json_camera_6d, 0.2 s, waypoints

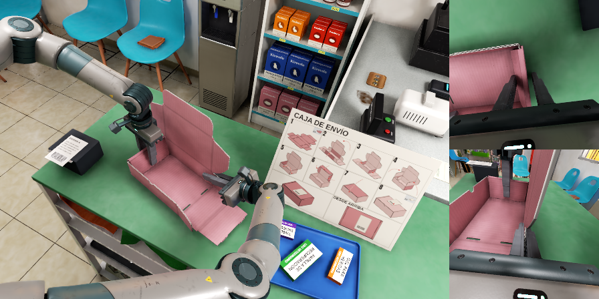R -55 86 1055, -71 -19 68, 65 -54 53, 3. L -261 28 1102, -5 66 75, -75 -51 41, 37. Base. Camera 888, 6 -66 -75
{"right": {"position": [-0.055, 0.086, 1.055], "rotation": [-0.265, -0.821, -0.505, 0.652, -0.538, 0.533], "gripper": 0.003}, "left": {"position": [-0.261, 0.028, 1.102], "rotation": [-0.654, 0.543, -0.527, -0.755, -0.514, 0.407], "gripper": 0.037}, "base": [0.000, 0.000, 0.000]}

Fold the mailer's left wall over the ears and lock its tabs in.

{"right": {"position": [-0.054, 0.086, 1.055], "rotation": [-0.267, -0.818, -0.509, 0.652, -0.542, 0.530], "gripper": 0.000}, "left": {"position": [-0.263, 0.027, 1.103], "rotation": [-0.654, 0.542, -0.528, -0.755, -0.515, 0.407], "gripper": 0.010}, "base": [0.000, 0.000, 0.000]}
